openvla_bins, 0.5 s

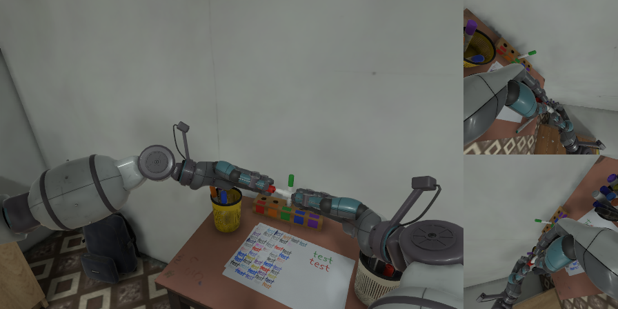R 152 96 561, -85 -23 48, 45 19 87, 4, tips 22 45 153, 34 69 154, 9 71 154. L 73 73 609, 85 23 -47, -44 -18 -88, 4, tips 22 -44 153, 34 -65 154, 9 -72 156. Base. Camera 595, -2 -89 -45

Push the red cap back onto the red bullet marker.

120 126 133 128 128 128 0 128 128 128 128 128 128 128 128 128 128 128 128 128 128 128 0 128 128 128 128 128 128 128 128 128 128 128 128
